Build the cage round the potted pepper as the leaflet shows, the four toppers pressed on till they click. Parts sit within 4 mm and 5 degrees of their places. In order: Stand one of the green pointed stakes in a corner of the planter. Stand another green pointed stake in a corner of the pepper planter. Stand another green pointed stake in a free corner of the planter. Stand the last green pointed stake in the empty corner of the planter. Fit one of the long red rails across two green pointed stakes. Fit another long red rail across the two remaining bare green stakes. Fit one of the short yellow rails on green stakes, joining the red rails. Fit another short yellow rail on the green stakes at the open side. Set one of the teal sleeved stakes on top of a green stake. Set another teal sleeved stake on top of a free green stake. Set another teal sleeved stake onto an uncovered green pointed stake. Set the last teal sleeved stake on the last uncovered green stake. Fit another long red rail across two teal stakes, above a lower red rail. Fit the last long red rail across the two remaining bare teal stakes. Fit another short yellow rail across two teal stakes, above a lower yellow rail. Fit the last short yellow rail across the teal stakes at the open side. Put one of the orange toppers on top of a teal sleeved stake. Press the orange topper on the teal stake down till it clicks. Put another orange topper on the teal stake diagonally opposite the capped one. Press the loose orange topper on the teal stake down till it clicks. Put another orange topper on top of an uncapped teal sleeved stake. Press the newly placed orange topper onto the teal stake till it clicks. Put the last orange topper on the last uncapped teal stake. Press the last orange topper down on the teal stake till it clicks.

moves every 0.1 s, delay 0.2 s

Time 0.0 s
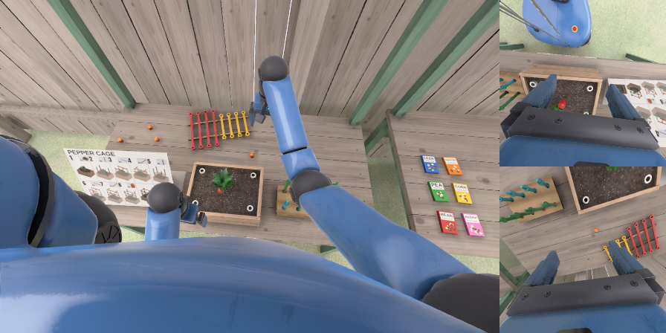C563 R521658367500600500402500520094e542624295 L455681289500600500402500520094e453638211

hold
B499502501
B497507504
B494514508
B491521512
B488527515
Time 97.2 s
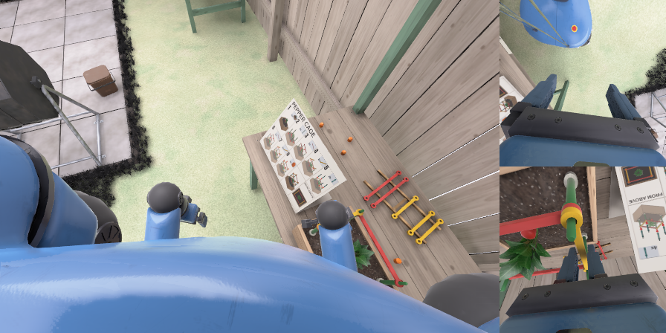C563 R583688290544588515468500595021e562644202 L455681289500600500402500520094e453638211

R505467502
R512467505500499501500
R522476508499498501500
R532488511499498501500
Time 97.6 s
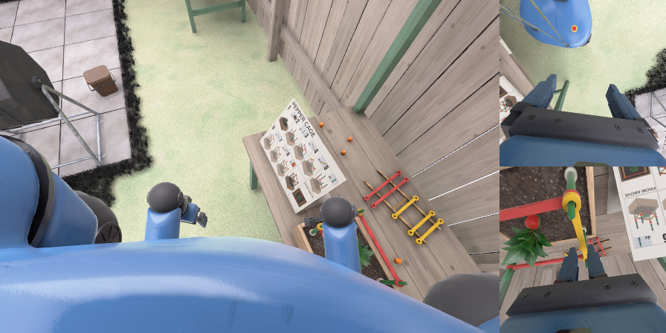C563 R584678291544588515468500595021e561645204 L455681289500600500402500520094e453638211

R540500513500497501500
R545509515500497501503
R547512516499497500500
R548513516499497500500
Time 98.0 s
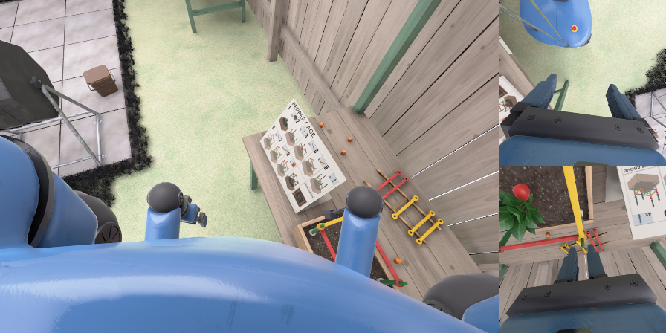C563 R597672295541590516464500593021e554647213 L455681289500600500402500520094e453638211

R547513516500497501500
R547513516500496501500
R547513516500496501500
R546513517500497501500
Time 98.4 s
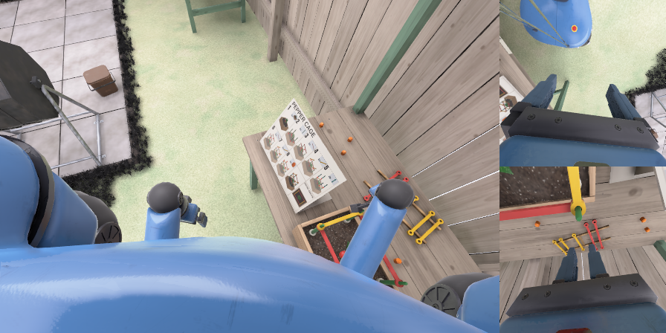C563 R618678302539590517460500592024e555649227 L455681289500600500402500520094e453638211

R546513517499497501500
R547512516499497501503
R547512516500497501500
R546513516500496501500
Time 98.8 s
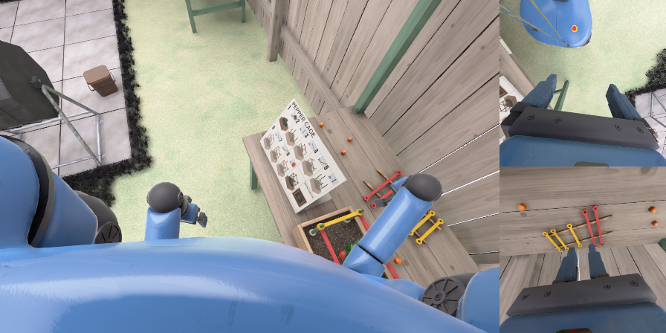C563 R639684309536591518455500589024e566649241 L455681289500600500402500520094e453638211

R546513517499496501500
R546513517499497501500
R545516516499497501500
R541521515500497501500
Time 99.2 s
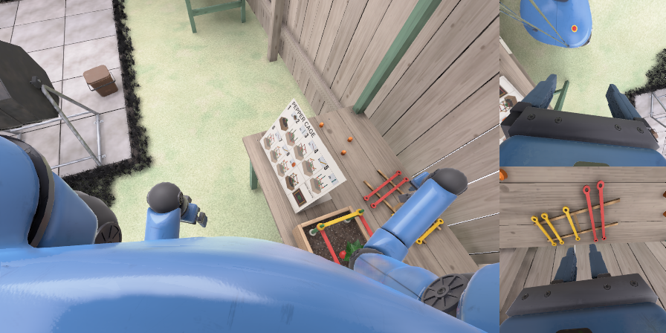C563 R660689315533592519450500587027e581645252 L455681289500600500402500520094e453638211

R532529512500498500500
R521534508500498500500
R510530505
R502522503
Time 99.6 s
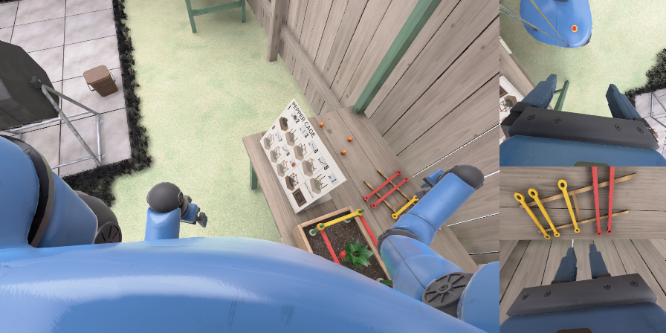C563 R678699321531593519447500585027e596637262 L455681289500600500402500520094e452638211

R498512501
hold
hold
hold
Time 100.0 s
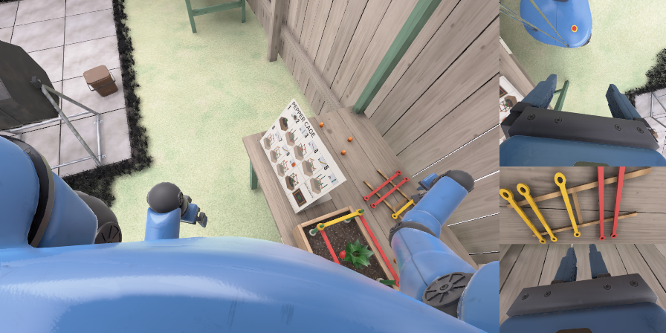C563 R681708322531593520446500584027e601634265 L455681289500600500402500520094e452638211

R500501500
R500505500e501504501 L500504500e500504500
R500512500e501512501 L500512500e500512500
R499519500e500518501 L500520500e500518499
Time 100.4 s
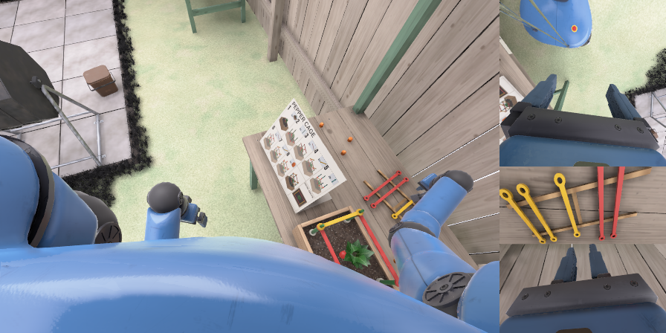C563 R681709322531593520446500584027e601634265 L455681289500600500402500520094e452638211

R500524500e501519502 L500524500e500519499
R500524500e502518502 L500523500e500519499
R500519500e501519501 L500519499e500519499
R500518500e500520500 L500518499e500519500
